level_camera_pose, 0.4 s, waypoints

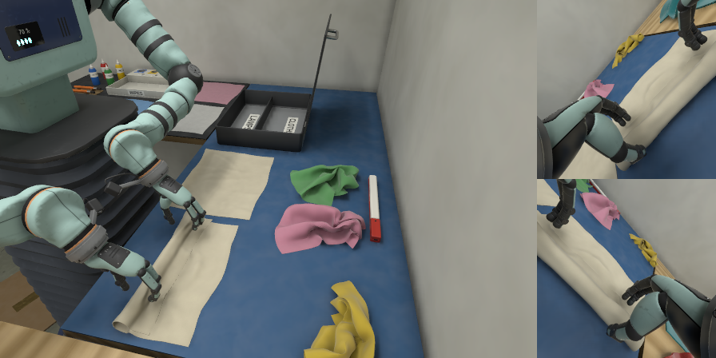R -235 492 349, 0 100 0, 97 0 -23, 45, tips 13 11 105, 18 68 105, 3 68 105. L -193 492 521, 0 100 0, -97 0 24, 44, tips 13 -11 104, 18 -68 105, 4 -68 105. Base. Camera 527, 0 58 81, 100 0 0
R441623337500600500597500477045t500500500i500500500m500500500 L452623380500600500403500524044t500500500i500500500m500500500 B500500500

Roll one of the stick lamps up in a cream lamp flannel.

R441628337502600499597498477045t500499500i500499500 L452628380502600499403502524045t500501500i500501500
